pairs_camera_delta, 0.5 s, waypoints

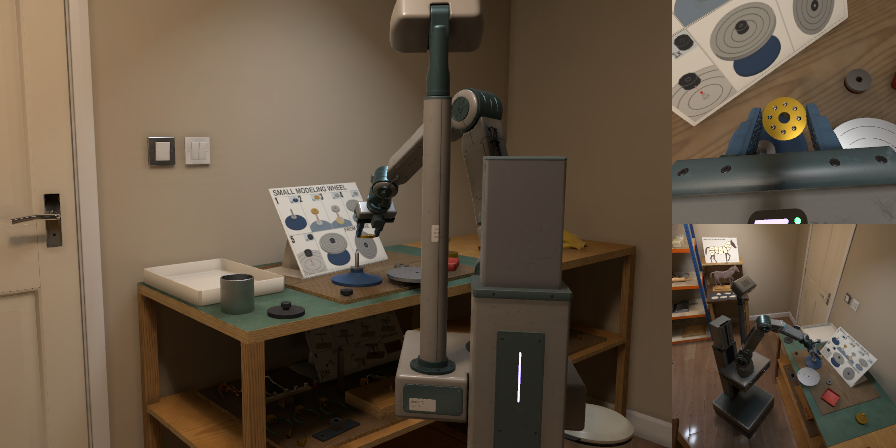R 95 25 1861, -18 62 76, 97 -3 25, 47. Base. Camera 419, 0 -99 -13

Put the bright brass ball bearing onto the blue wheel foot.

position x=-31 y=+22 z=-42 rotation rx=+0.0 ry=-1.6 rz=-0.3 grip=-10 | base forward=+0 left=+0 turn_left=+0.0
